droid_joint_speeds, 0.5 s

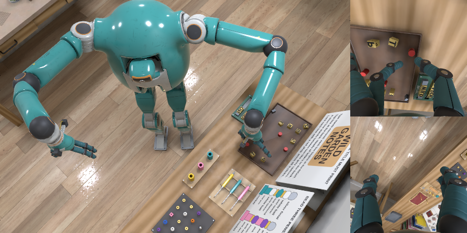R joints 98 55 -59 74 -84 110 132, 529 -228 339, 0 0 -100, 0 100 0, 126, tips 0 -75 146, 12 74 147, -12 74 147. L joints 43 85 -49 101 -96 76 -101, 398 449 57, 0 3 -100, -62 -78 -2, 65, tips 0 21 146, 12 -104 128, -12 -19 147. Torso joints 486. Base. Camera 910 274 1361, -45 -11 -89, 0 99 -12

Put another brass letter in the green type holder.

[0.00, 0.00, 0.00, 0.00, 0.00, 0.00, 0.00, 0.00, 0.000, 0.000, 0.000, 0.000, 0.000, 0.000, 0.000, 0.000, 0.000, 0.15, -0.20, -0.05, -0.32, -0.06, 0.00, -1.39, 0.48, 0.000, 0.000, 0.000, 0.000, 0.000, 0.000, 0.000, 0.000, 0.000, 0.000, 0.000, 0.000, 0.000]
